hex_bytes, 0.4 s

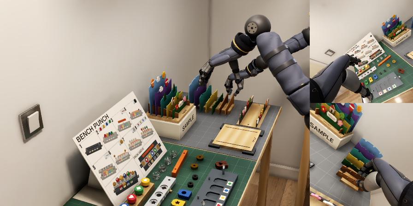R 355 826 1830, -16 99 7, -91 -17 39, 13, tips 15 33 124, 21 61 126, 4 61 125, -12 61 122, -28 64 109. L 194 498 1178, 0 100 0, 89 0 -45, 96, tips 15 12 123, 21 -106 124, 4 -106 125, -13 -107 122, -28 -104 102. Base. Camera 929, -2 43 90, 100 4 0

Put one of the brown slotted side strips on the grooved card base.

80280B8A9800800800DF8800800800800800800800800800800800800800800800800800800800800800000800800800800800800800800800800800800800800800800800800
